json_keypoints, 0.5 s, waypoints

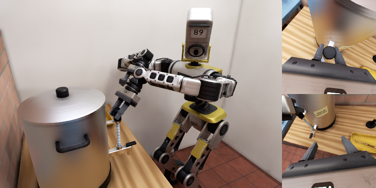R 411 -125 305, 72 19 -67, 25 -97 0, 79. L 600 73 276, 71 4 -71, 6 -100 0, 33. Base. Camera 933 767 702, -51 -76 -40, -83 56 0
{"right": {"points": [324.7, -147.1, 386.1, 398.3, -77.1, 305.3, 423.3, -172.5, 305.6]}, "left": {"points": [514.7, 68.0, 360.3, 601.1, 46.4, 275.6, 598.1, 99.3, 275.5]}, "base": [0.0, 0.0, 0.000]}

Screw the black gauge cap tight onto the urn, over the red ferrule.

{"right": {"points": [325.3, -147.1, 385.6, 398.8, -77.3, 304.6, 423.7, -172.7, 305.0]}, "left": {"points": [538.6, 124.8, 359.3, 581.4, 48.6, 274.5, 611.9, 77.1, 274.5]}, "base": [0.8, -0.1, -0.001]}
